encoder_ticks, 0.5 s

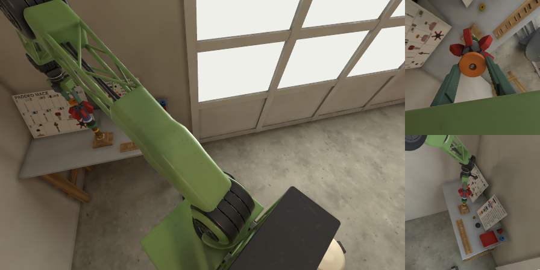R joints -6 55 79 0 47 -114, 1011 108 370, 0 0 -100, -86 -51 0, 55. Torso joints 873. Base. Camera -7 143 1066, 43 -42 -80, -70 -71 0
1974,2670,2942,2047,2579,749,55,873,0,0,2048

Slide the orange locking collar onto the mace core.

1974,2690,2947,2047,2554,749,46,873,0,0,2048
